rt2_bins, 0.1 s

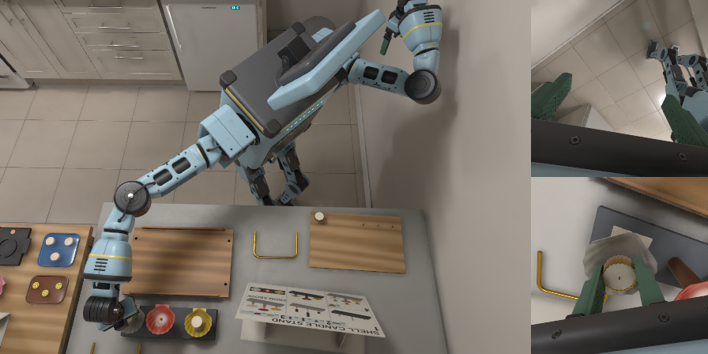R 174 -830 128, -1 0 -100, 25 97 0, 34. L 130 477 374, -1 0 -100, 0 -100 0, 110. Base. Camera 591 -582 1378, -34 30 -89, 69 73 -2

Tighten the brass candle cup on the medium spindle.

0 128 128 128 128 128 120 140 128 128 128 128 128 128 0 128 128 128
